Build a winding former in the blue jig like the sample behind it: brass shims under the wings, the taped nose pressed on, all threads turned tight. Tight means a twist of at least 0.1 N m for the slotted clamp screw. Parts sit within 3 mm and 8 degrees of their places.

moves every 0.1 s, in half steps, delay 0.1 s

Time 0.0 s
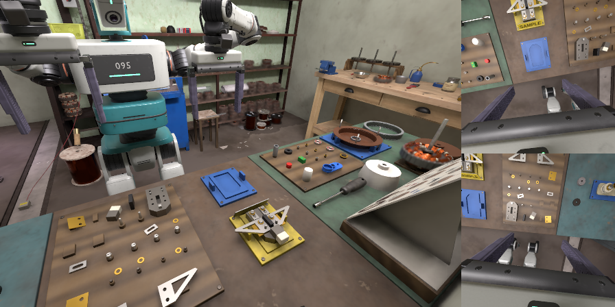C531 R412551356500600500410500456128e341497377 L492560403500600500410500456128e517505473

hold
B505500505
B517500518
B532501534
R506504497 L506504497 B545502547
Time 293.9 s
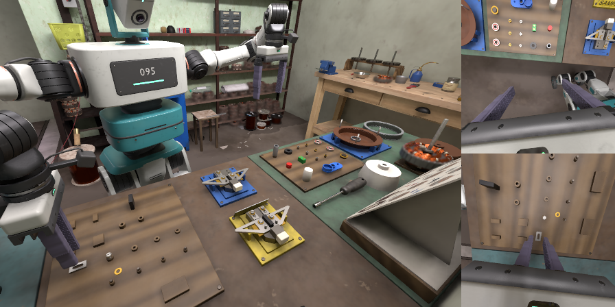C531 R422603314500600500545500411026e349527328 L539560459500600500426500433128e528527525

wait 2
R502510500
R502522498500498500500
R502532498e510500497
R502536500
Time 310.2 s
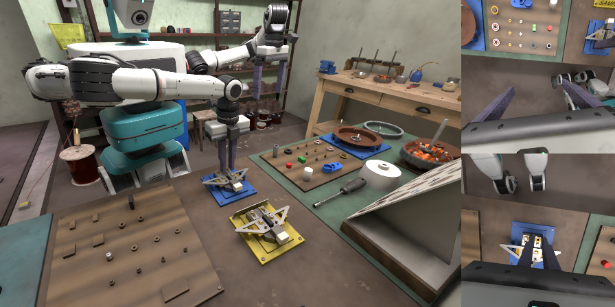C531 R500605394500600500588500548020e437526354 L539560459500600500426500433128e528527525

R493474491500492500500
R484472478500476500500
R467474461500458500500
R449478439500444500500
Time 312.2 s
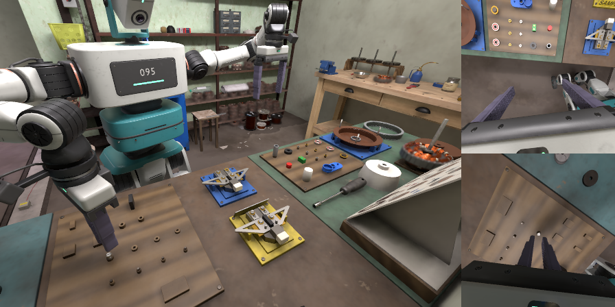C531 R437601319500600500418500557020e362531324 L539560459500600500426500433128e528527525

R500508498500498500500
hold
hold
hold
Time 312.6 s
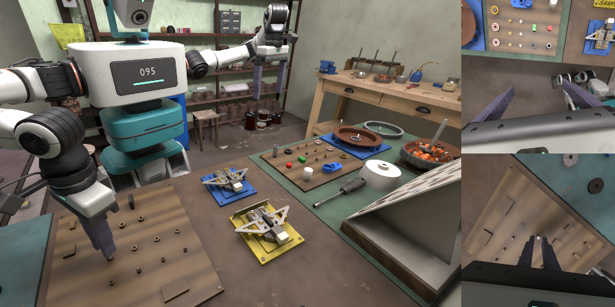C531 R437603318500600500415500552020e362532324 L539560459500600500426500433128e528527525

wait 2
R500508502
R498516504
R498524502
R500528500
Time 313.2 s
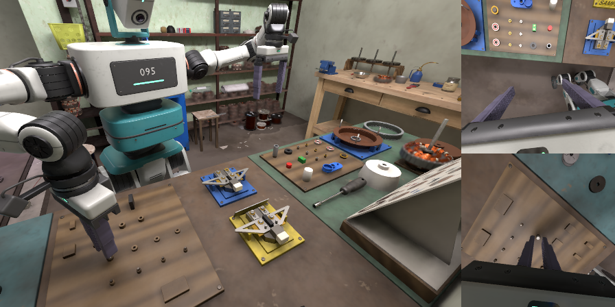C531 R437605319500600500415500552020e362532324 L539560459500600500426500433128e528527525

R500522500
R500512500
hold
R500502500
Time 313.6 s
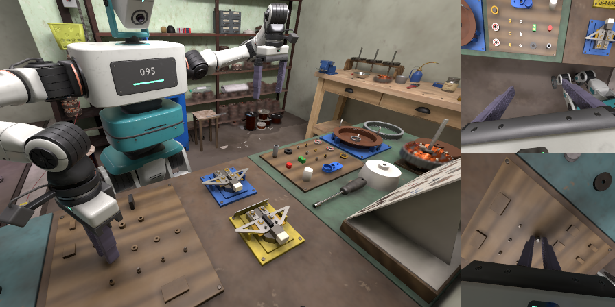C531 R437609319500600500415500552020e362534324 L539560459500600500426500433128e528527525

R500500500500500500494
hold
hold
hold
R500500500500500500495
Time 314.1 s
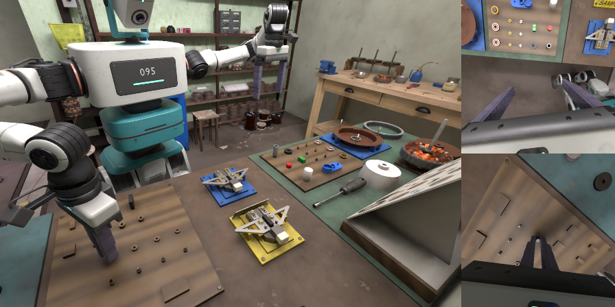C531 R437609319500600500415500552014e362534324 L539560459500600500426500433128e528527525

hold
R500500500500500500497
hold
R500500500500500500497
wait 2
R500490500
R500480500
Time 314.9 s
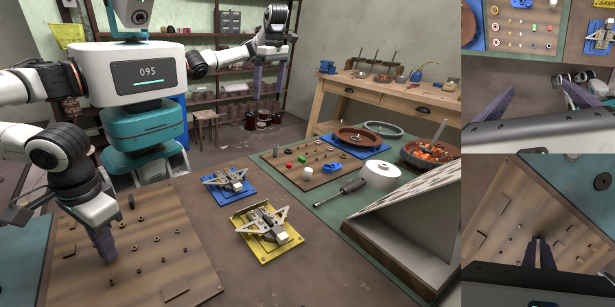C531 R437609319500600500415500552009e362534324 L539560459500600500426500433128e528527525

R500464500
R502454502500496500500
R513452515500484500500
R527456533500468500500
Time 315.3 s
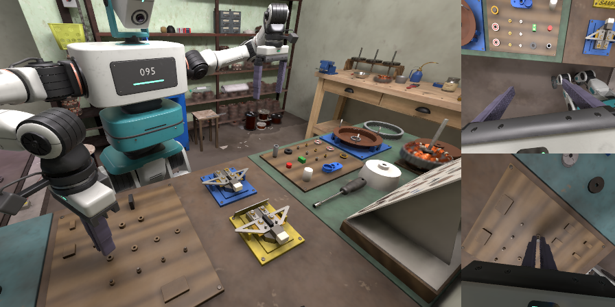C531 R437602319500600500414500551009e362532324 L539560459500600500426500433128e528527525

R547464556500452500500
R563474578500440500500e569480496
R574484591500434502500e588478500
R580488595500432500500
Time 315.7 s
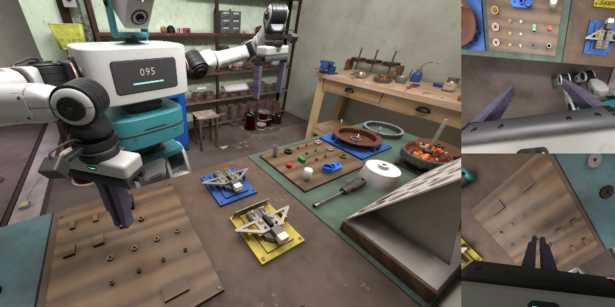C531 R446594330500600500402500519009e371528323 L539560459500600500426500433128e528527525

R582494596500434500500
R580496597502434500500
R580498597502434500500
R582500598500434498500
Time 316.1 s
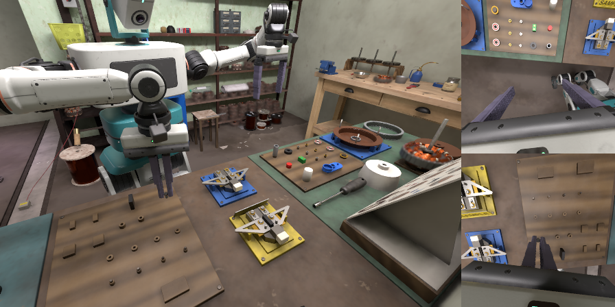C531 R464593352499600500405499469009e394526326 L539560459500600500426500433128e529527525

R582502598500434498500
R580504597502434498500e598498553
R580508595502434498500
R578510593500434498500
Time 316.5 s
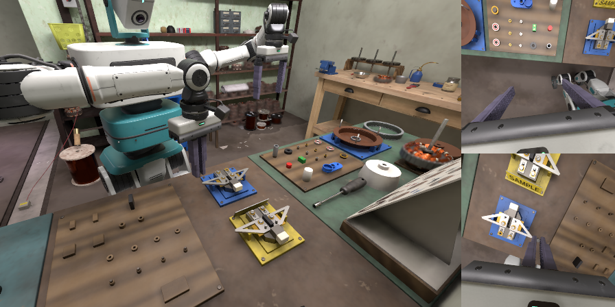C531 R482593373499600500432499426009e417526336 L539560459500600500426500433128e529527525

R569514582500434498500
R554518565500436498500
R536522541500448498500
R520522522500462498500
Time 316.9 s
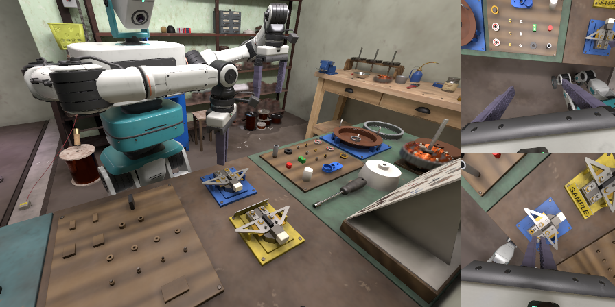C531 R497596391499600500476500403009e434529350 L539560459500600500426500433128e528527525

R509520507500480498500
R502518502
R500514500
R500508498
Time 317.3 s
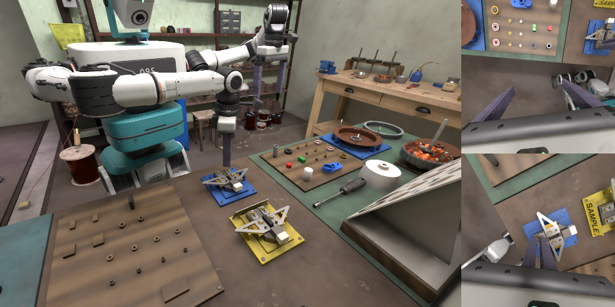C531 R500600394500600500494500400009e437531353 L539560459500600500426500433128e528527525

R500504498
hold
hold
hold
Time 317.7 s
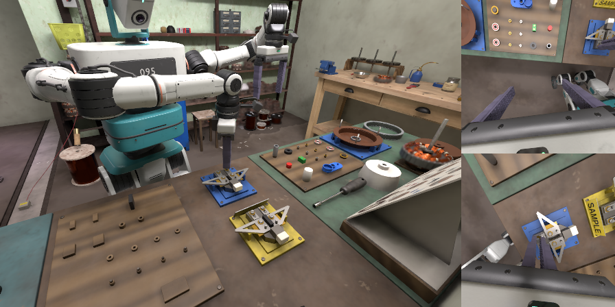C531 R500602394500600500494500400009e437532353 L539560459500600500426500433128e528527525

hold
R500500500
R500502500
R500506500
R500510500
R500512500
R500512502
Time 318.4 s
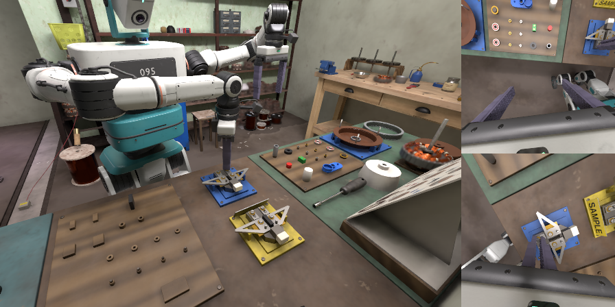C531 R500603394500600500494500400009e437533353 L539560459500600500426500433128e528527525

R500510502
R500506500
hold
hold
R500502500500546500500
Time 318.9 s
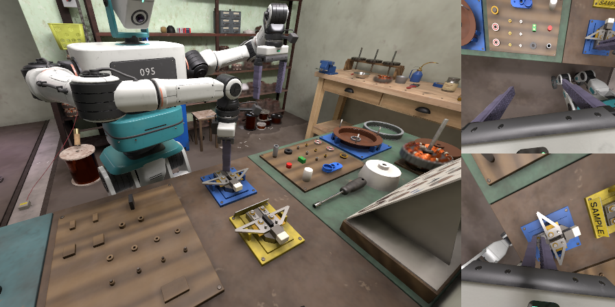C531 R499605394500600500494500400009e437533353 L539560459500600500426500433128e528527525

R500502500500586500500
R500500500500564500500
R500496500
hold
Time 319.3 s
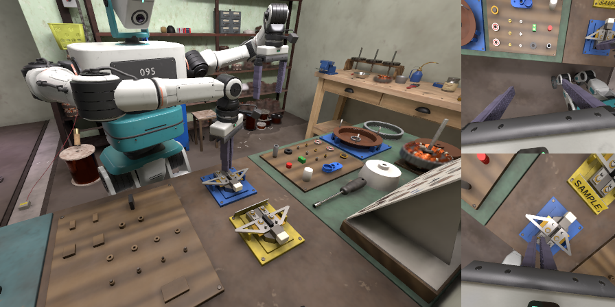C531 R499605394500600500454500411009e437533353 L539560459500600500426500433128e528527525

hold
R500500500
R500502500500508500500
R500504500500548500500
R500504500500588500500
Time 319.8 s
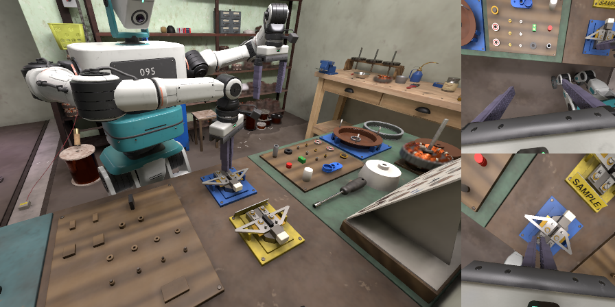C531 R499605394500600500448500415009e437533353 L539560459500600500426500433128e528527525

R500504500500606500500
R500502500502610500500
R500502500502612500500
R500502500500612500500
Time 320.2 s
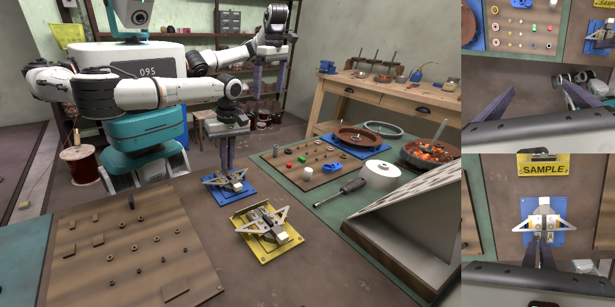C531 R500605394500600500403500477009e437532353 L539560459500600500426500433128e528527525

R500502500500610500500
R500502500500610500500
R500502500500610500500
R500502500500610500500
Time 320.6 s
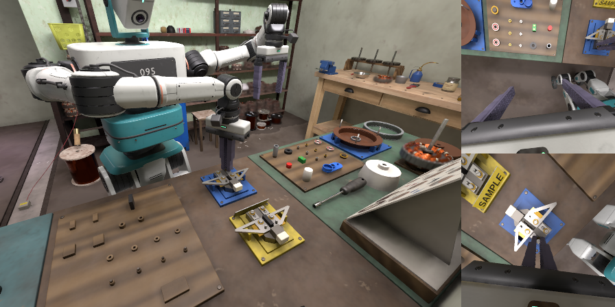C531 R500605394500600500418500557009e437531353 L539560459500600500426500433128e528527525

R498502500500612500500e500484502
R498502500500612500500
R498502500500610500500
R498502500500610500500
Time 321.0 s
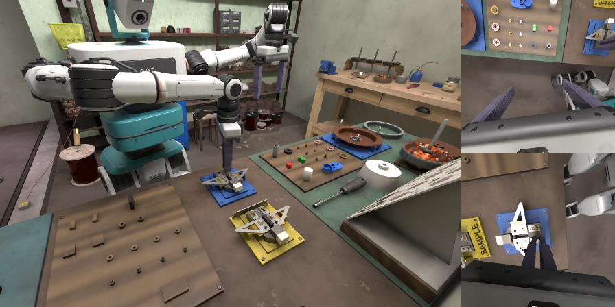C531 R500605394500600500488500599009e437529353 L539560459500600500426500433128e528527525

R498502500500610500500
R498502500500610500500
R498502502500610500500
R500502502502610502500
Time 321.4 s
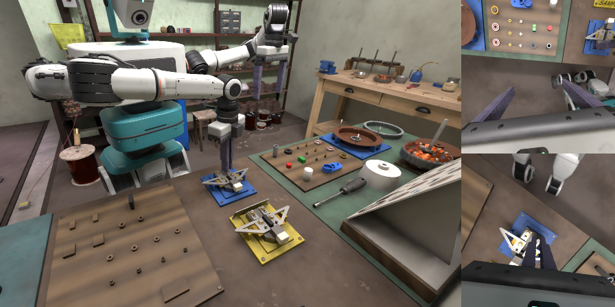C531 R500605394501600500566500575009e437527354 L539560459500600500426500433128e528527525

R500502502502610502500
R500502502500602500506
R500502502500562500500
R500502502500512500500
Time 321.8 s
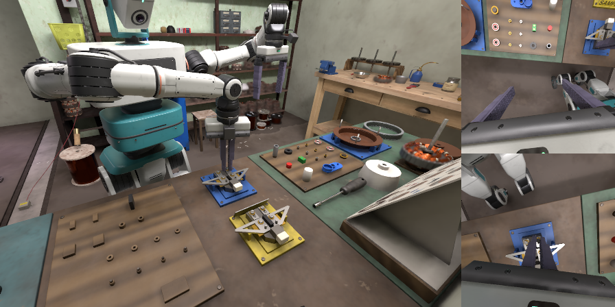C531 R500605394500600500600500509009e437524354 L539560459500600500426500433128e528527525

R500502502500456500500
R500502502500414500500
R500500500500394500500
R500498498500390500500
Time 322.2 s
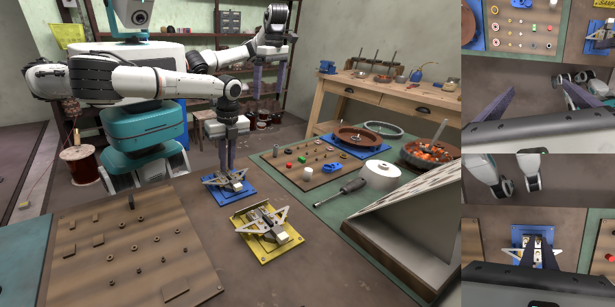C531 R499605394500600500588500547015e437525354 L539560459500600500426500433128e528527525

R502500500500390500500
R502500500500390500500
R500500500500390500500
R500500500500390500500
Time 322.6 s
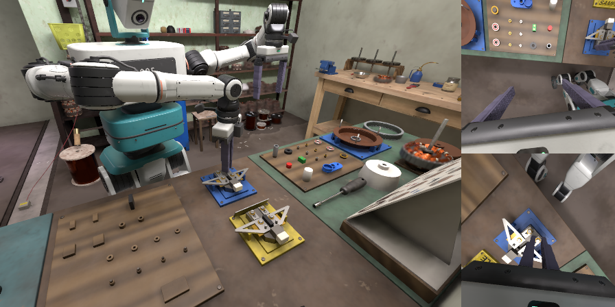C531 R500605394500600500524500597015e437528354 L539560459500600500426500433128e528527525

R500500500500388500500
R500500500500388500500
R500500500500390500500
R500500500500390500500
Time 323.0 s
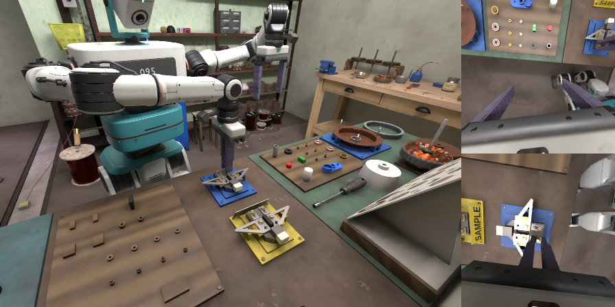C531 R500605394500600500444500583015e437530353 L539560459500600500426500433128e528527525

R500500500500390500500
R500500500500390500500
R500500498500390500500
R500500500500390500500
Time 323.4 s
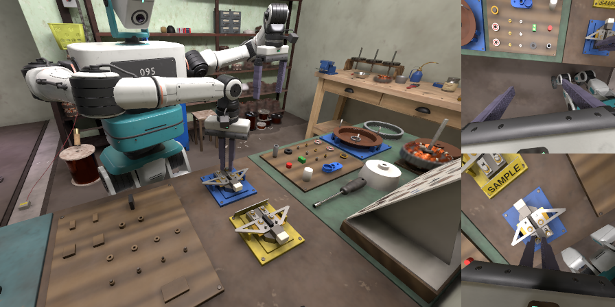C531 R500605394500600500401500514015e437532353 L539560459500600500426500433128e528527525

R500500500500390500500
R500500500500388500500
R500500500500388500500
R500500500500390500500
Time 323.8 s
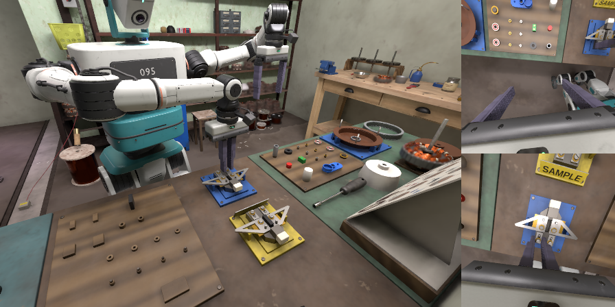C531 R500605394500600500424500435015e437533353 L539560459500600500426500433128e528527525

R500500500498390500500
R500500500498398500500
R500500502500436500500
R500500500500478500500
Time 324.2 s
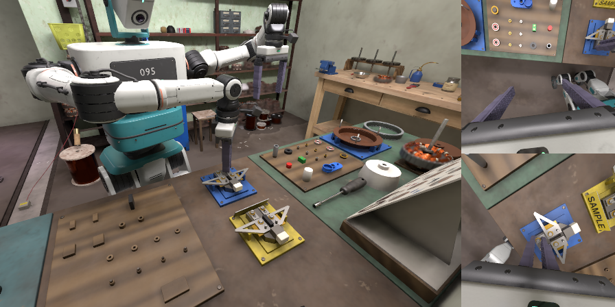C531 R500605394500600500490500401015e437534353 L539560459500600500426500433128e528527525

R500500500500496500500
R500500500
hold
R500500500500502500493
hold
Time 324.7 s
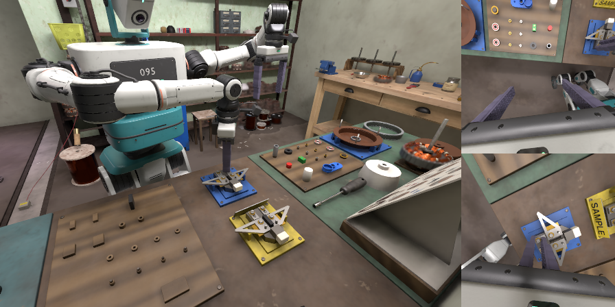C531 R500605394500600500495500400015e437534353 L539560459500600500426500433128e528527525

hold
hold
hold
R500500500500500500497
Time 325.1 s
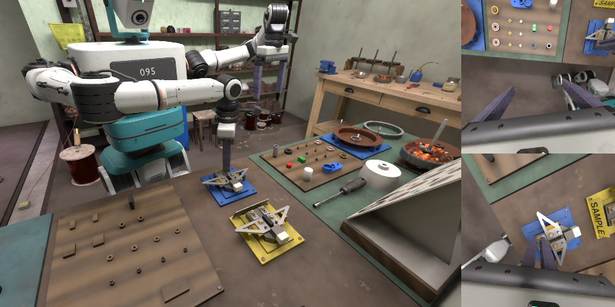C531 R500605394500600500494500400010e437534353 L539560459500600500426500433128e528527525

R500500500500506500500
R500500500500546500500
R500500500500588500500
R500500500500606500500
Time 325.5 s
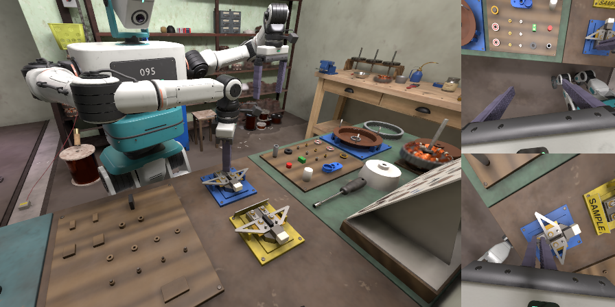C531 R500605394500600500479500402009e437534353 L539560459500600500426500433128e528527525

R500500500500610500500
R500500500500612500500
R500500500500612500500
R500500500500610500500
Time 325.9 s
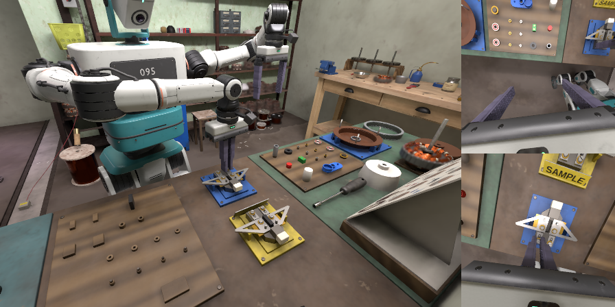C531 R500605394500600500414500449009e437533353 L539560459500600500426500433128e528527525

R500500500500610500500e498490500
R500500500500610500500
R500500500500610500500
R500500500500610498500
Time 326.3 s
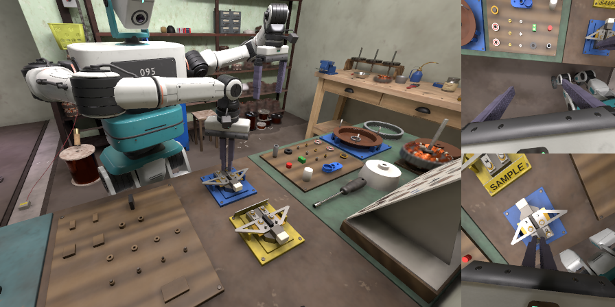C531 R500605394500600500404500529009e437531353 L539560459500600500426500433128e528527525

R500500500500612498500
R500500500500612500500
R500500500500610500500
R500500500500610500500
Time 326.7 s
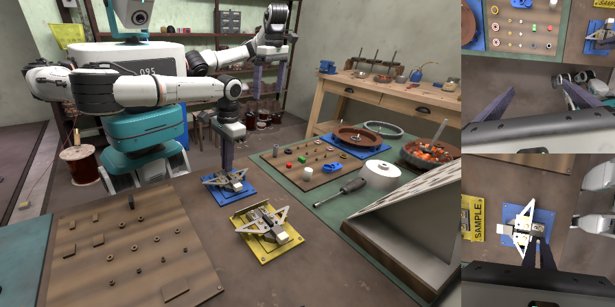C531 R500605394500600500458500591009e437530353 L539560459500600500426500433128e528527525

R500500500500610500500
R500500500500610500500e498482502
R500500500500612500500
R500500500500612500500
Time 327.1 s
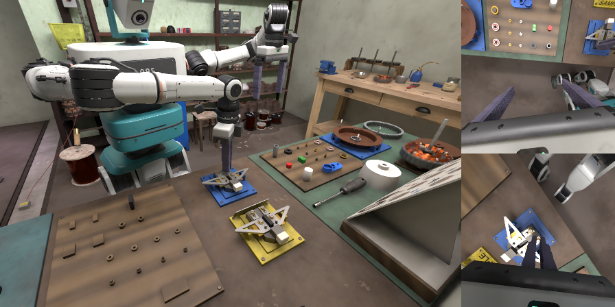C531 R500605394500600500539500592009e437528354 L539560459500600500426500433128e528527525

R500500500500610500500
R500500500500610500500
R500500500500602500506
R500500500500562500500
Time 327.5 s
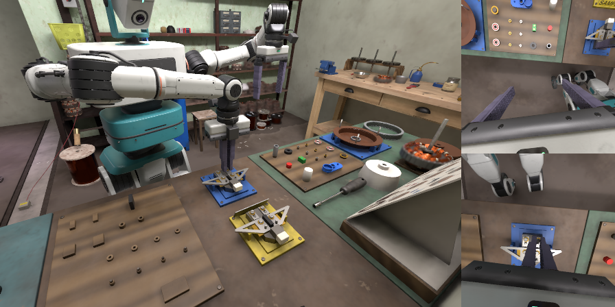C531 R500605394500600500594500533009e437525354 L539560459500600500426500433128e528527525

R500500500500512500500
R500500500500458500500
R500500500500414500500
R500500500500394500500
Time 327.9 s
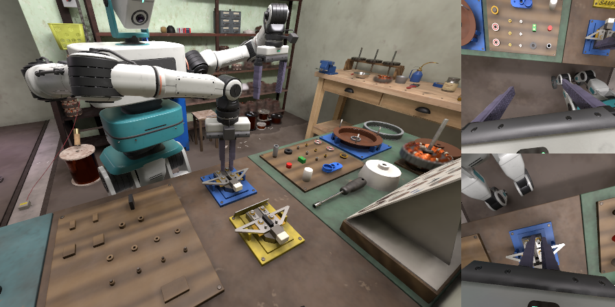C531 R500605394500600500598500520015e437525354 L539560459500600500426500433128e528527525

R500500500500390500500
R500500500500390500500
R500500500500390500500
R500500500500390498500
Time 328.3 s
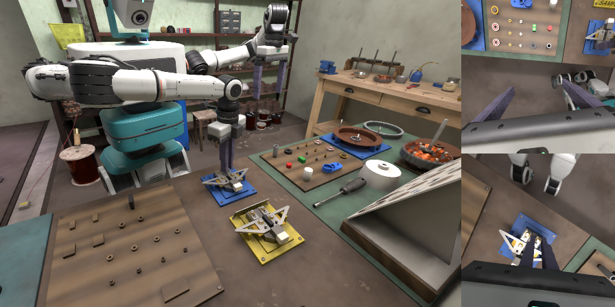C531 R500605394500600500553500585015e437528354 L539560459500600500426500433128e528527525

R500500500500390498500
R500500500500390500500
R500500500498390500500
R500500500500390500500
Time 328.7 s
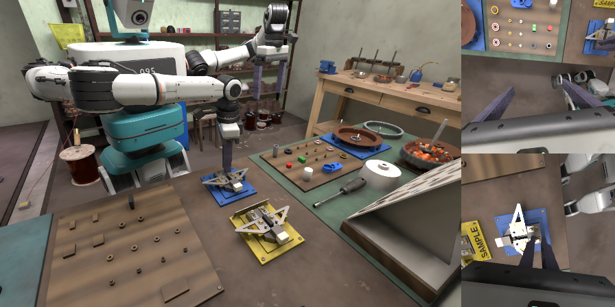C531 R500605394500600500472500596015e437530353 L539560459500600500426500433128e528527525

R500500500500390500500
R500500500500390500500
R500500500500388500500
R500500500500388500500
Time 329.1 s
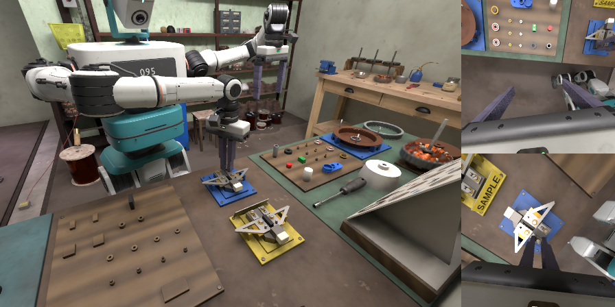C531 R500605394500600500410500544015e437531353 L539560459500600500426500433128e528527525

R500500500500390500500
R500500500500390500500
R500500500500390500500
R500500500498390500500
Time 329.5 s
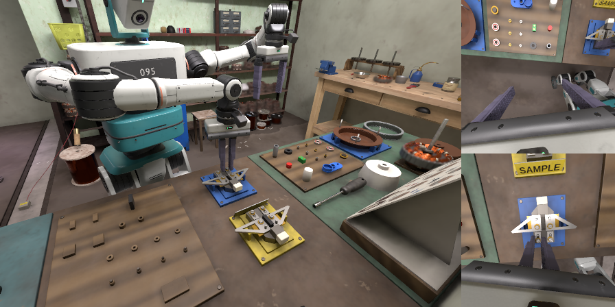C531 R500605394500600500407500462015e437533353 L539560459500600500426500433128e528527525

R500500500498390500500
R500500500500388500500
R500500500500396500500
R500500500500436500500
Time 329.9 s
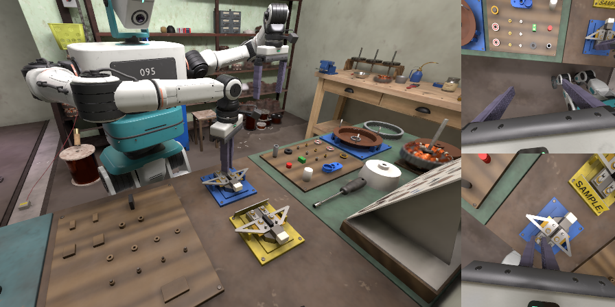C531 R500605394500600500466500406015e437534353 L539560459500600500426500433128e528527525

hold
R500500500
R500500500500500500500
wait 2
R500500500500500500493
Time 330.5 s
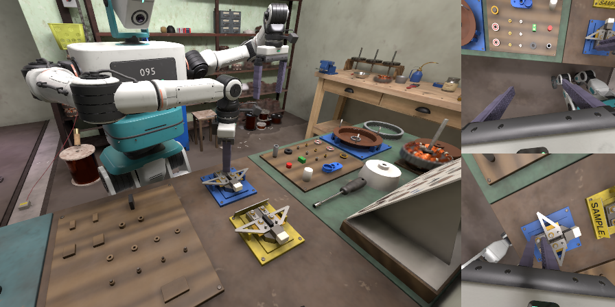C531 R500605394500600500494500400015e437534352 L539560459500600500426500433128e528527525

hold
hold
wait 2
R500500500500500500497
R500500500500508500500
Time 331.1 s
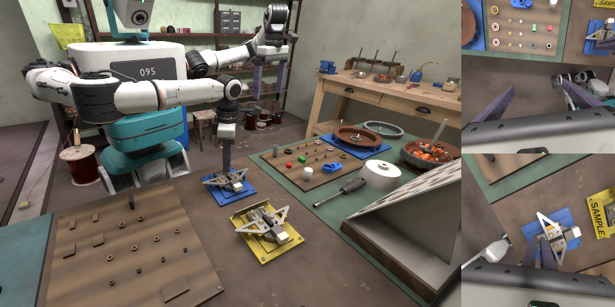C531 R500605394500600500494500400010e437534352 L539560459500600500426500433128e528527525

R500500500500546500500
R500500500500588500500
R500500500500608500500
R500500500500610500500
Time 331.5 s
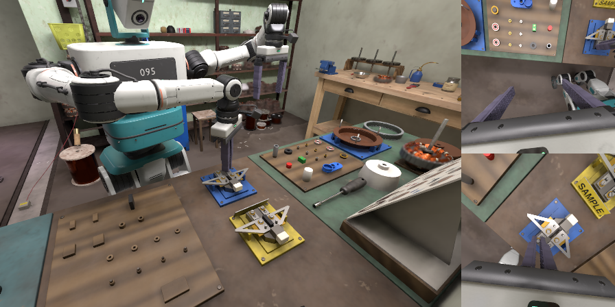C531 R500605394500600500452500412009e437534353 L539560459500600500426500433128e528527525

R500500500500610500500
R500500500500610500500
R500500500500612500500
R500500500500612500500
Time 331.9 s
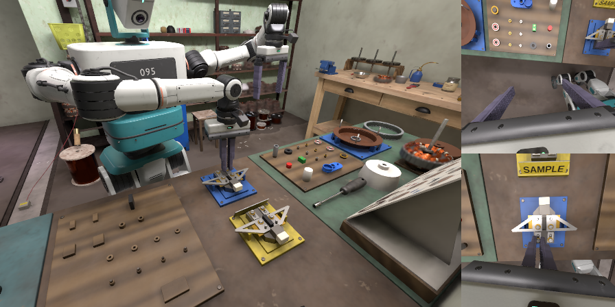C531 R500605394500600500403500477009e437533353 L539560459500600500426500433128e528527525

R500500500500610500500e498488500
R500500500500610500500
R500500500500610500500
R500500500500610500500
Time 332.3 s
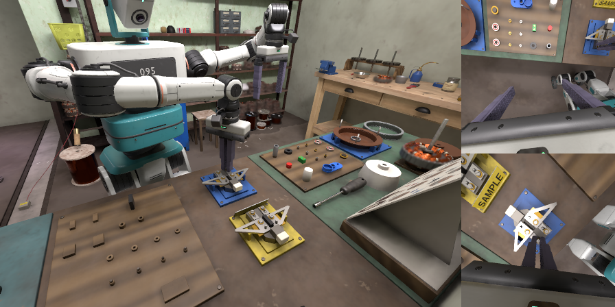C531 R500605394500600500418500557009e437531353 L539560459500600500426500433128e528527525

R500500500500612500500
R500500500500612500500
R500500500500610500500
R500500500500610500500
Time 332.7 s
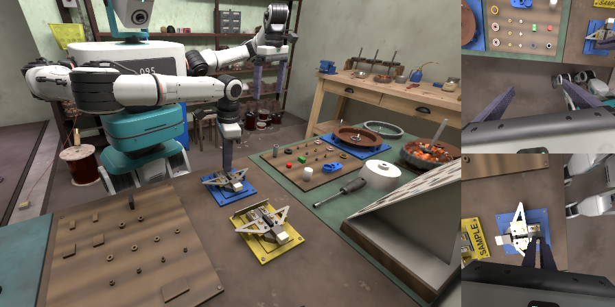C531 R500605394500600500488500599009e437530353 L539560459500600500426500433128e528527525

R500500500500612500500
R500500500500612500500
R500500500500610500500
R500500500500610500500
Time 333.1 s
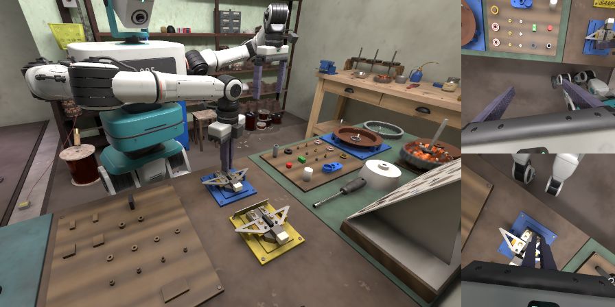C531 R500605394500600500566500575009e437528353 L539560459500600500426500433128e528527525

R500500500500610500500
R500500500500602500506e501482506
R500500500500562500500
R500500500500512500500
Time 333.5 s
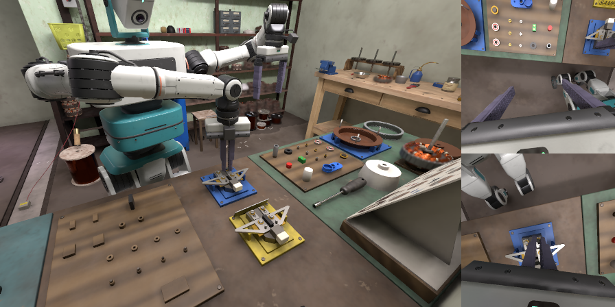C531 R500605394500600500600500509009e437525354 L539560459500600500426500433128e528527525

R500500500500458500500
R500500500500414500500
R500500500500394500500
R500500500500392500500
